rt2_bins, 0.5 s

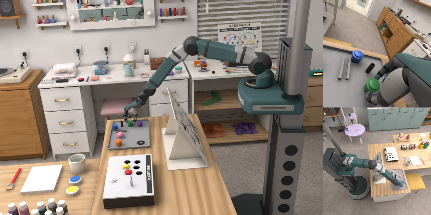R 755 -117 32, 7 15 -99, 91 -41 0, 19, tips 15 23 124, 15 70 125, 6 44 74. Base. Camera 365 1611 899, 11 -91 -41, -99 -9 -5

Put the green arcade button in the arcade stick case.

0 128 128 131 128 128 128 248 128 133 127 128 123 127 128 128 125 128 128 128
